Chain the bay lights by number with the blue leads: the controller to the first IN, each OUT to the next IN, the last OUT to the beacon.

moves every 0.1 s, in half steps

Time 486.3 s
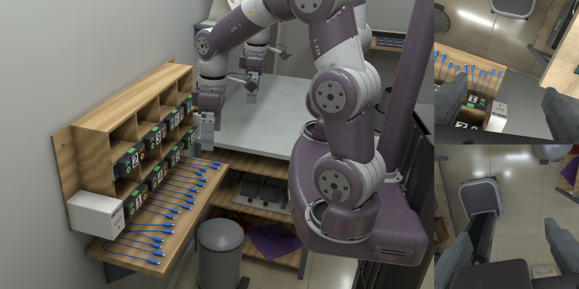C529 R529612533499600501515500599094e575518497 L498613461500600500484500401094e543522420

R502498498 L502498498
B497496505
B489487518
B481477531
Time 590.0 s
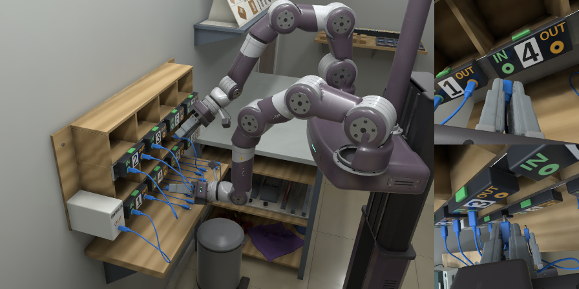C529 R471650534429562468524565572012e551556553 L465689515403511523525562575012e531614497

R481500506 L477498508
R475500507 L471498509
R475498507 L471498509
R479498506 L477498508
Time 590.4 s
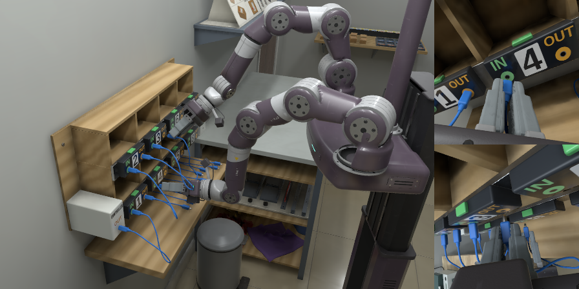C529 R465651536429562467524565572012e547558554 L459689517403511523525562575012e530615496

R483498504 L481498506
R483496504 L483498504
R479498506 L479498506
R473498507 L473498509
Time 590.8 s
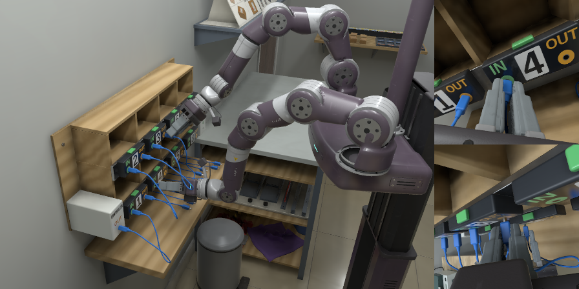C529 R463650537430563467524565573012e544559555 L457689518403512523525562575012e529617496

R469498509 L469498511
R469498509 L469498509
L471498509
hold
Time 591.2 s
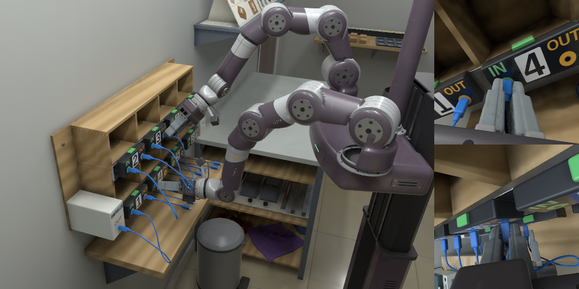C529 R462650537430563467524564573012e543560555 L456689518403512523525562575012e529617495

hold
R473498507 L473498509
R469498509 L469498509
R467498509 L467498511
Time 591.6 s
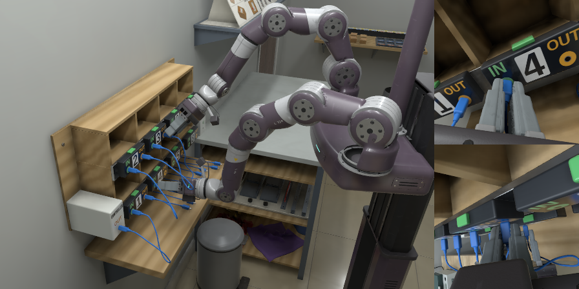C529 R462650537430563466524564573012e542560555 L456689518403512523525562575012e529618495

R469498509 L469498509
R483498504 L485498504
R500498498 L502498498
R504498496 L506498497
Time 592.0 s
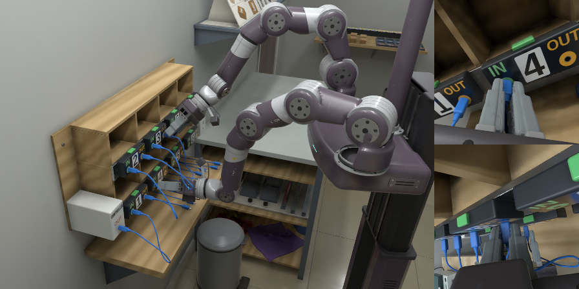C529 R462650537430563467523565573012e544559555 L456689518403511523525562575012e529617496

hold
R502498498
hold
hold
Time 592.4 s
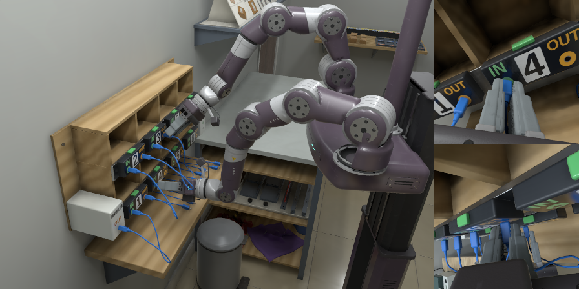C529 R462650537429562467523565572012e545559555 L456689518403511523525562575012e529616496

hold
R502498498500502500514 L504498498500500500518
hold
R504498498500500500500
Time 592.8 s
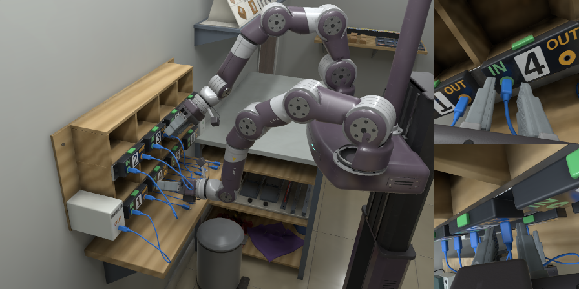C529 R462650537429562468524565572026e545559555 L456689518403511523525562575030e529616496

hold
R506496501 L512496497
R512490503 L527494493
R525478509502502500508 L556490486500502502500
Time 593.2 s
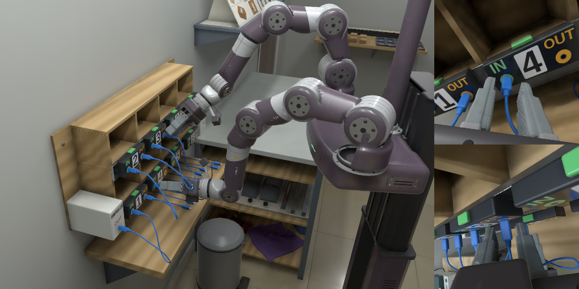C529 R464649538429562468524565572026e546558555 L460689517403511523525562575030e530615496

R540468516504502502500 L589486479496506504500
R550476521 L611484476491514507500
R550498523504502500500 L622488473487524511500
R542534523504502500500 L625498483483530512500
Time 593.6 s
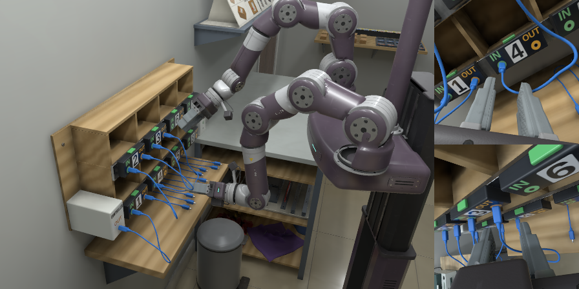C529 R473647543428562470524563574034e553553556 L484686513407509534531569566030e533612496

R534574520504502500500e495518508 L626508505483532512500e522534504
R530600519508502501500 L614516528483534512500
R528612523512506501500 L588518544482534514500
R526614523520510498500 L558512538485528512500
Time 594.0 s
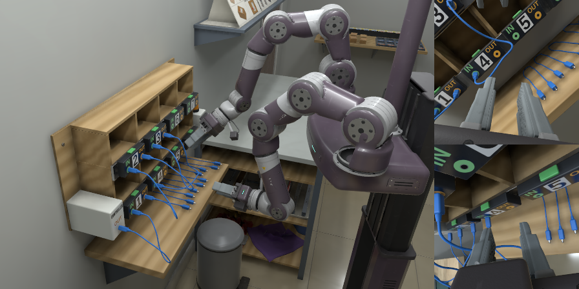C529 R479669547427564477526558577034e548565558 L505690519416508554538579548030e538619499

R522616518533512489500e485546490 L530504521489520509500e506508485
R521618512537510472500 L512502505494512503500
R517622506533504455500 L502500498498506502500
R515618496524496442500
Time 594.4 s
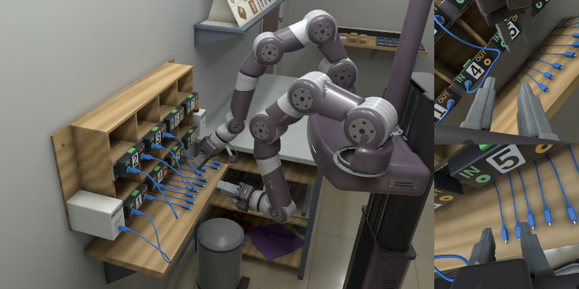C529 R482695550444583497540530586034e541581553 L507690520420508560539582542030e539619497

R513612487515486437500 L500498500
R511594477509482437500
R508564467505486438500
R504532460504492448500
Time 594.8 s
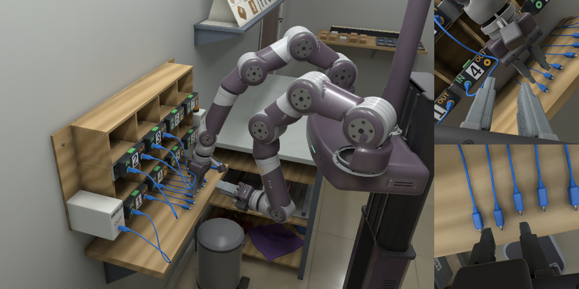C529 R483712546481598499539509592034e530596549 L507690521420508560539582542030e539619496

R505510468502496462500
R504500482502500478500
Re510524497 Le500500498
hold
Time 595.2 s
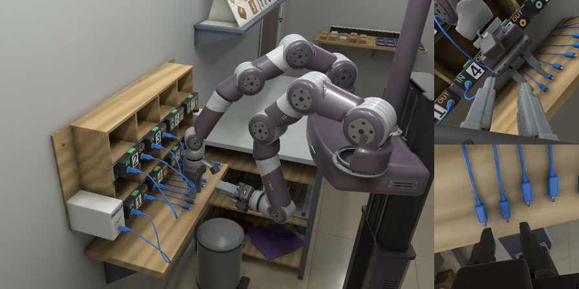C529 R484714541500600500539500592034e528603546 L507690520420508560539582542030e539619496

R504496500
hold
hold
R500520500500500500487
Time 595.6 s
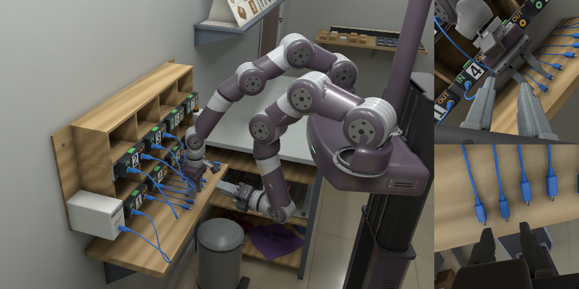C529 R484714541500600500539500592033e529603546 L507690521420508560539582542030e539619496

R500542500500502500500
R502550500
R502546500
R502532500
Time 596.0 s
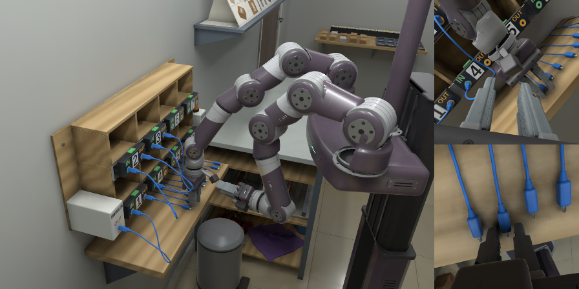C529 R484725541500600500540500592021e528613546 L507690521420508560539582542030e539619496

R502516500
hold
hold
R504502498500502500479
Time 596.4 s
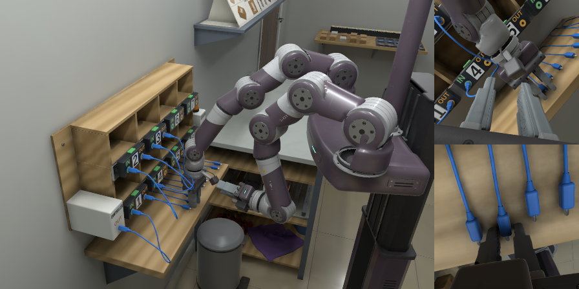C529 R483725541500600500540500592021e528615546 L507690521420508560539582542030e539619496

hold
R504502500500500498500
R504502500
hold
hold
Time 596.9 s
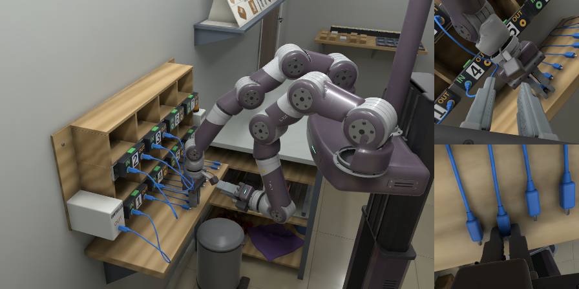C529 R483725541500600500540500592012e528615546 L507690521420508560539582542030e539619496

R504494500
R504480500500498500500
R502458500499486506500
R502442502501470512500
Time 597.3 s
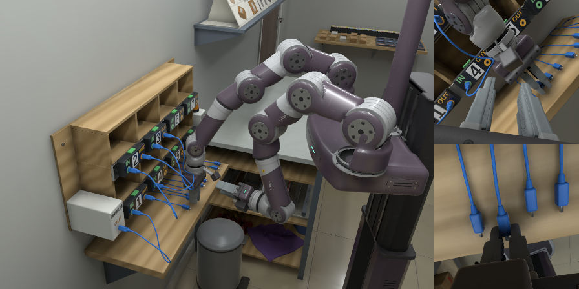C529 R483720541497600499533502594012e529610546 L507690521420508560539582542030e539619496

R504440504504444523500
R505450507507420533500
R505462509514408538500
R503470508522404541500
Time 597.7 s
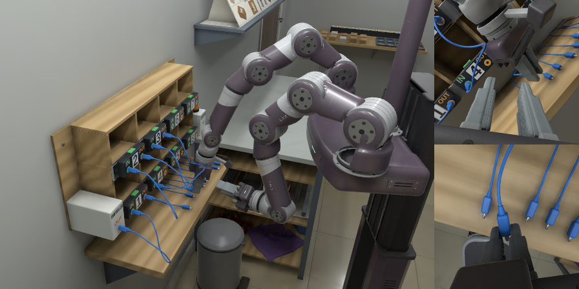C529 R484710543473596498475495597012e534595547 L507690521420508560539582542030e539619496

R503472506524404543500e529476513
R504472504523406545500 L500500500
R504472502521408549500 L499502506
R506474499519410550500e517504544 L499504514
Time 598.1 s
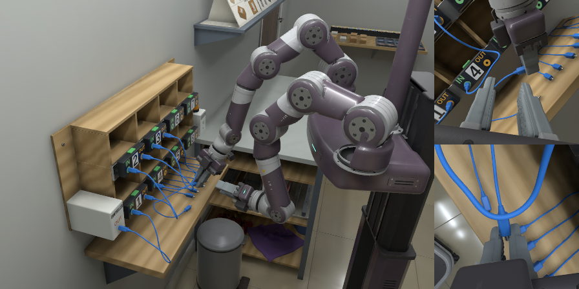C529 R484704544447583485426463556012e540592552 L506690522420507560539582542030e539620496

R508472497519412548500 L495506528
R510474497520414542500 L492508537
R508480497522414541500 L489510543
R507484495522418541500 L487510545
